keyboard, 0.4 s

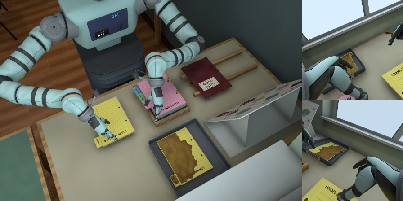R -201 909 476, 39 90 19, 45 0 -89, 50, tips 12 -3 104, 13 82 105, 5 36 62. L -44 909 562, -35 92 -19, -48 -1 88, 50, tips 13 4 105, 12 -82 106, 5 -37 62. Base. Camera 1809, -4 83 56, 100 5 0

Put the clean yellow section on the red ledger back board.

R> a61 f1 s10 i2 l4 x1 L> a59 f2 s10 k3 j4
